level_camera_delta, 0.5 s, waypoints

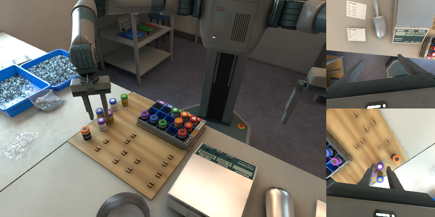R -251 598 630, 0 100 0, -99 0 -17, 46. L 420 452 434, 0 100 0, -93 0 36, 128. Base. Camera 689, 0 67 75, 100 0 0

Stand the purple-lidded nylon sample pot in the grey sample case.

R503528499500500500500 L500500500 B500500500
